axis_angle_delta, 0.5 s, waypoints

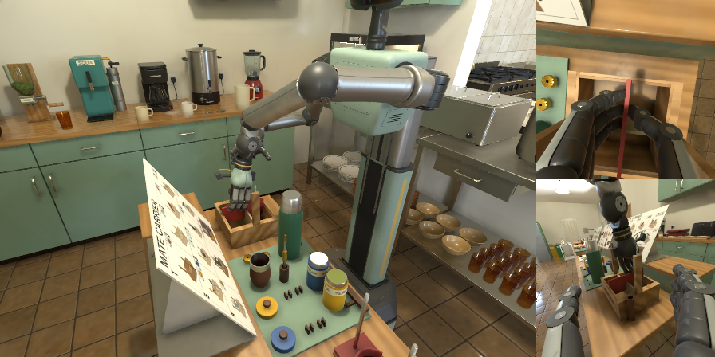R 448 -199 188, 50 87 -3, 87 -50 -1, 126, tips 0 -75 145, 23 74 147, 0 74 147, -23 74 147. L 592 -11 104, 28 6 -96, 3 -100 -5, 0, tips 0 10 144, 23 -8 146, 0 -8 146, -23 -8 146. Base. Camera 851 810 682, -38 -79 -48, -90 43 0

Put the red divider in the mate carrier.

right position: 0.0 0.0 0.0; rotation: -0.73 0.11 0.68 0.2
left position: -0.1 -0.3 -0.1; thumb: 0.0 -2.0 -1.0; index: 0.0 1.2 -0.6; middle: 0.0 1.6 -0.8; ring: 0.0 1.1 -0.5
base: 0.1 0.0 0.0
